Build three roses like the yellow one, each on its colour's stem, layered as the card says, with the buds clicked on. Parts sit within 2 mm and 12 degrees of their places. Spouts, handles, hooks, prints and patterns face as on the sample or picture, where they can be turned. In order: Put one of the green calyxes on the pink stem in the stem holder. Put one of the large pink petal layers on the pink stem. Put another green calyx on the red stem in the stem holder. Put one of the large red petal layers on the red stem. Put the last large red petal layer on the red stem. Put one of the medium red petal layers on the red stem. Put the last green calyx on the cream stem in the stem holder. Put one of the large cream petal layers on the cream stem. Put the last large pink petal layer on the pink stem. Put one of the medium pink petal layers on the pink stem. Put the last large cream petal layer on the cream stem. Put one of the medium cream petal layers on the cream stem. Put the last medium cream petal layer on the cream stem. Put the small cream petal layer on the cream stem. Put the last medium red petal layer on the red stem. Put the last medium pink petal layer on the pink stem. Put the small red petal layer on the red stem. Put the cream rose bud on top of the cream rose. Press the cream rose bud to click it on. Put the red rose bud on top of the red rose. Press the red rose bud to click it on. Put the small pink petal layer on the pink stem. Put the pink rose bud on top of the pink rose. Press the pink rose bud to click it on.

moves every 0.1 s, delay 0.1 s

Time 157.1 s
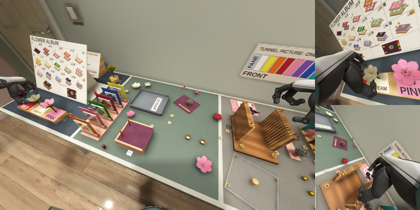C546 R600566307500600500497500600038t515511614i515583615m506544574e634545224 L355589347505600501521500402038t515490614i515417615m506456574e367543252 E511546

L501490500
L501488500
L507486499500502500500
L516484499500505500500e501503499
L532485497500509500500e500505498
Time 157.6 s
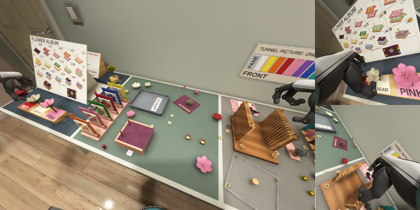C546 R600566307500600500497500600038t515511614i515583615m506544574e634545224 L357582347505600502519501402038t515490614i515417615m506456574e367542252 E511546

L546485495500514500500e500504497
L554486493500516500500e500503498
L555486492500517500500
L555488492499517500500
L555488491499517500500
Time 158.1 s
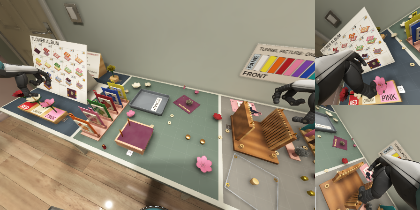C546 R600566307500600500497500600038t515511614i515583615m506544574e634545224 L382575344504600501493501400038t515490614i515417615m506456574e367544251 E511546

L555488490500517500500
L555488489500517500500
L555489489500517500500
L554489488500517499500
L554491487499517499500
